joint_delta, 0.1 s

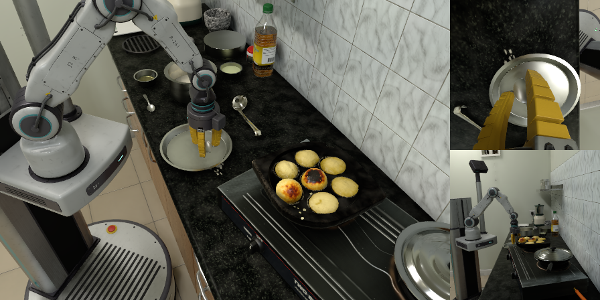R joints -37 37 113 30 84, 375 238 53, 0 0 -100, -73 -69 0, 42. Torso joints 482. Camera 707 -460 758, -26 68 -68, 93 36 1

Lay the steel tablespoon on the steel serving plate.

R500506500494500497
